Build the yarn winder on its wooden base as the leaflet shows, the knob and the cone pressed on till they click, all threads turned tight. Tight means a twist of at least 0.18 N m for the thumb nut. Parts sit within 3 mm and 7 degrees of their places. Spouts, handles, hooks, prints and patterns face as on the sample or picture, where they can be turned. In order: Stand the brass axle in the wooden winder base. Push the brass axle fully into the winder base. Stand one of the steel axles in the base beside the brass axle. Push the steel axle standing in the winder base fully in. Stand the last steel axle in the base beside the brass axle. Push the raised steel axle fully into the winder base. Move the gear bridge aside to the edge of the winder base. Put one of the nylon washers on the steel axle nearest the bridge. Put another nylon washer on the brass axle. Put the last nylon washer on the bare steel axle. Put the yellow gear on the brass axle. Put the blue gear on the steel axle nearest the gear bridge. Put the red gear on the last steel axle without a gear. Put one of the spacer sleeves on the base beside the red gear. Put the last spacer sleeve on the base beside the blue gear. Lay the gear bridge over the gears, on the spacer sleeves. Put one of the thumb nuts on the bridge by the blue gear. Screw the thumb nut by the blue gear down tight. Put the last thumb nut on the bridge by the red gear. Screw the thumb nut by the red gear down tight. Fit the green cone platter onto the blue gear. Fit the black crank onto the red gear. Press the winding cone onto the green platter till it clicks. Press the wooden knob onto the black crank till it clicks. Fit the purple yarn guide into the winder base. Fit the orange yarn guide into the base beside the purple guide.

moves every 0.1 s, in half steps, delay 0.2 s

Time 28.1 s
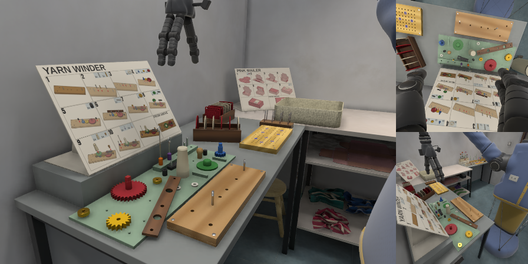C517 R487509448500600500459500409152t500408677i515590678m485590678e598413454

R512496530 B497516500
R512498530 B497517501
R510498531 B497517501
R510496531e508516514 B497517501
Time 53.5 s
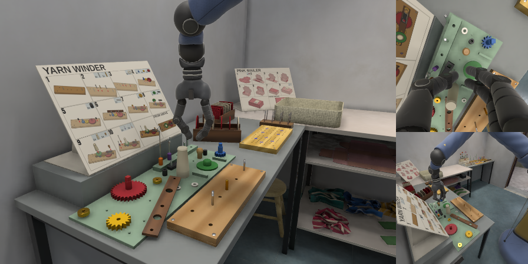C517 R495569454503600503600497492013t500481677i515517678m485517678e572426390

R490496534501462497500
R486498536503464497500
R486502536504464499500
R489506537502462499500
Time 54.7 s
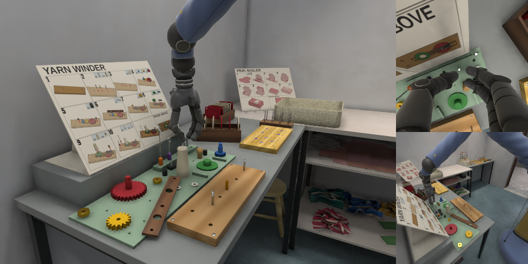C517 R488578473504600508581492558013t500481677i515517678m485517678e551431389

R496514495
R493530492
R493536494
R497524497
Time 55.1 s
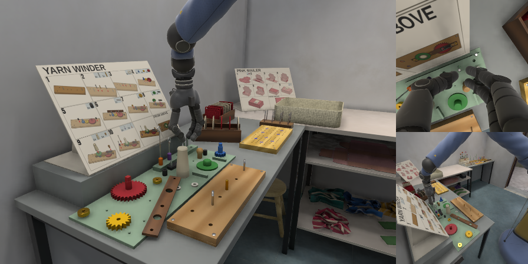C517 R488578473504600509581492558013t500481677i515517678m485517678e550431389

R501510497
hold
hold
R501496497t500505500i500495500m500497501
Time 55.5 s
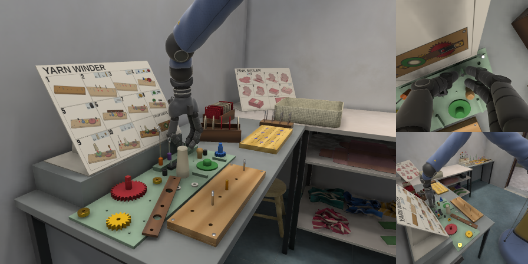C517 R487585473504600509581492558013t500481677i515517678m485517678e548435391

R501498497t500506500m500496501
Rt500506500i500494500m500495500
Rt500506500i500494500m500494500
Rt500505500i500494500m500494500
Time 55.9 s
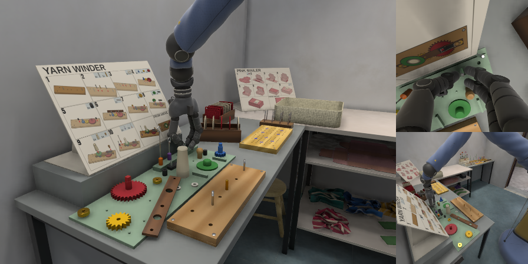C517 R487585472504600509581492558007t500485677i515514678m485515679e548435391

Rt500502499i500498499m500499499
Rt500505497i500495497m500498498
Rt500509495i500492496m500495497
Rt500512494i500490495m500493497
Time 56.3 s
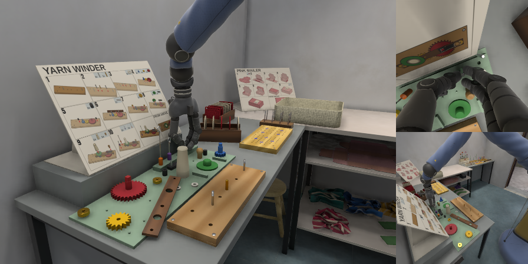C517 R487585472504600509581492558000t500488678i515511679m485509678e549435391

R501494497
R501484497t500509496i500489496
R500474496
R502464493e511500502
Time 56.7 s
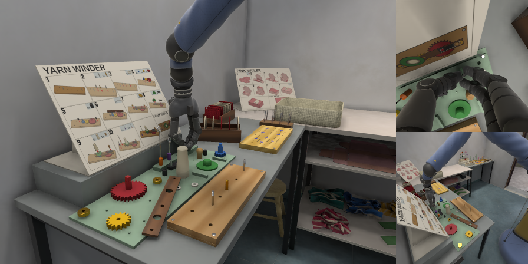C517 R487585472504600509581492558000t500491676i515511678m485505676e549435391

R508458488i500488495e526500507
R521452470e540484499
R535452448e549466489
R550462429e559462486
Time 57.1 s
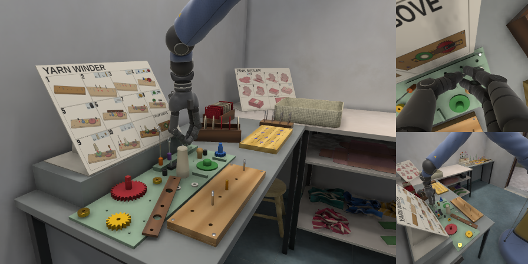C517 R488579472503600509581492558000t500491676i515511679m485504676e553432390

R556476418e565466485
R561490414
R561496414
R559498415
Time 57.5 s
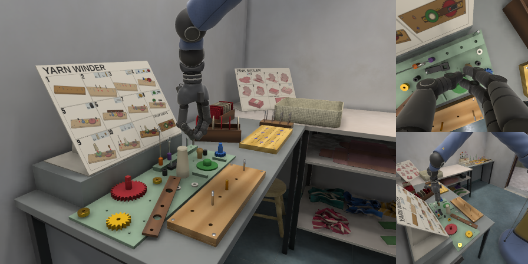C517 R497571459503599510581492558000t500491676i515511678m485504676e567423387

R560498412
R560496412
R561496414
R559504415
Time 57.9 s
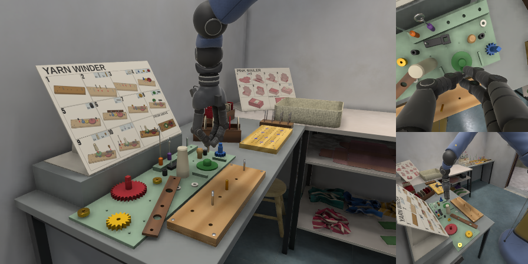C517 R510571441503599510581492558000t500491676i515511678m485504676e582416382

R556512418
R545526433
R531538453
R518538474
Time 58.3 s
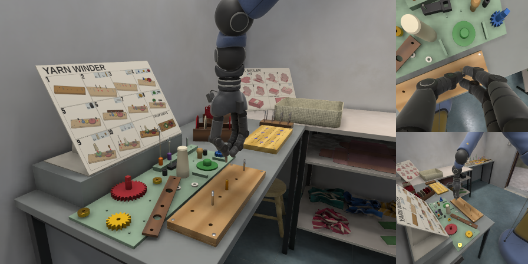C517 R522572423503599510581492558000t500491676i515511678m485504676e595412378

R508528488
R502514495
hold
hold
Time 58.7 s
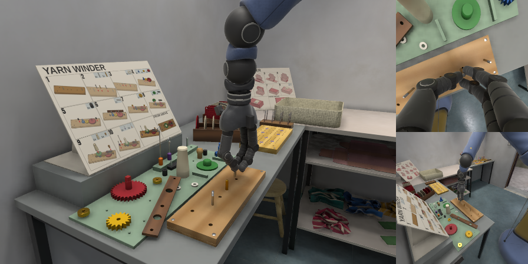C517 R527580417504599509581492558000t500491676i515511678m485504676e597415380

hold
hold
R504498499506500500500
R506498498510498498500
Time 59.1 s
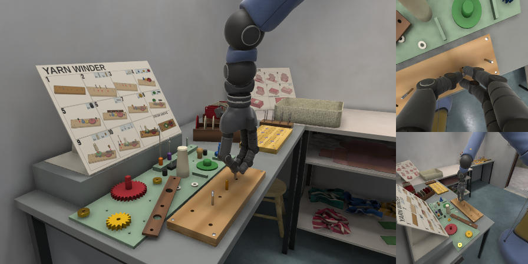C517 R527581417504600509581492558000t500491676i515511678m485504676e597416381

R506496498512498498500
R506498498510500498500
hold
Rt500508497i500487494
